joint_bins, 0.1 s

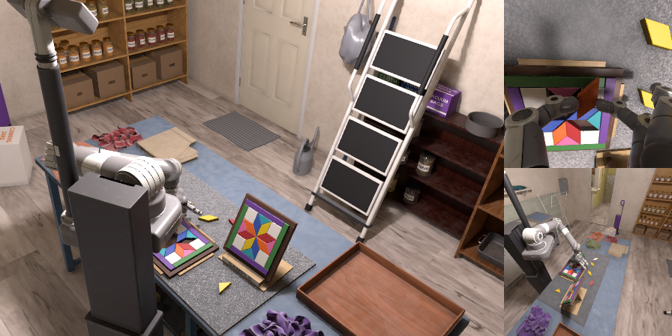R joints -81 97 -61 131 94 84 -54, 408 78 74, 6 -2 -100, 89 -45 6, 27, tips 0 -28 158, 30 111 167, 0 22 160, -30 113 167. Torso joints 980. Base. Camera -960 -677 1435, 78 25 -57, 34 -94 6

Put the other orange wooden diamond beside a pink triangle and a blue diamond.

127 130 133 131 134 128 125 21 128 128 128 128 128 128 128 128 128 128 128 128 128 128 128 128
